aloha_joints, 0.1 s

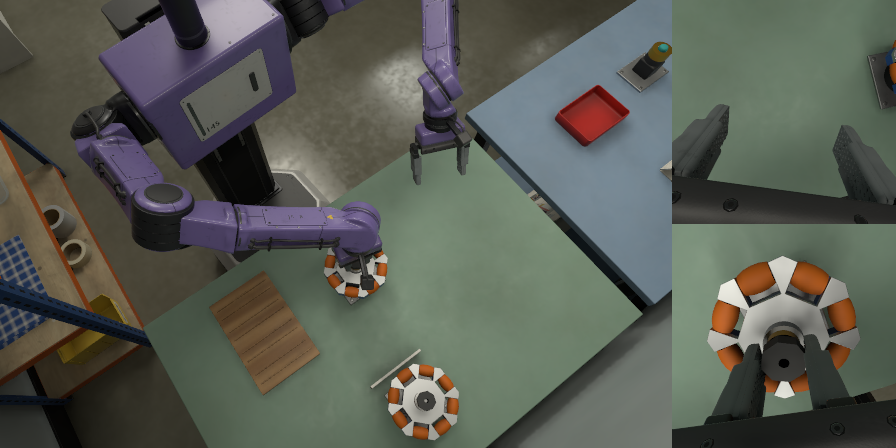R joints 112 5 56 77 98 79 54, 529 7 127, 0 -1 -100, -30 -95 1, 36. L joints 132 75 47 121 71 66 0, 509 273 189, 42 -21 -88, -46 -89 0, 94. Torso joints 765. Base. Camera 755 -202 1133, -30 21 -93, 64 76 -3
[2.301, 1.302, 0.822, 2.119, 1.242, 1.147, 0.003, 1.00, 1.954, 0.088, 0.980, 1.347, 1.716, 1.384, 0.939, 0.38, 0.765, 0.000, 0.000, 0.000]

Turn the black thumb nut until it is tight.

[2.300, 1.303, 0.821, 2.119, 1.241, 1.145, 0.004, 1.00, 1.978, 0.077, 0.945, 1.354, 1.769, 1.345, 1.638, 0.23, 0.765, 0.000, 0.000, 0.000]
